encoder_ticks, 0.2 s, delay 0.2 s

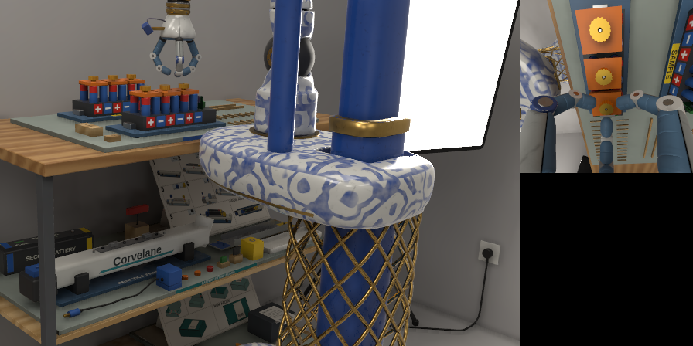R joints -8 1 0 125 0 54 43, 383 48 1004, 0 -1 -100, 83 -55 1, 32, tips 0 -24 133, 20 12 132, -20 12 132. Torso joints 519. Base. Camera -907 1133 1186, 65 -72 -24, -73 -68 5
1954,2058,2053,3468,2043,2663,2533,32,0,-24,133,20,12,132,-20,12,132,519,0,0,2048

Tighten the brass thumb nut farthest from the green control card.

1922,2074,2099,3451,2039,2665,2141,31,0,-24,133,20,12,132,-20,13,132,519,0,0,2048
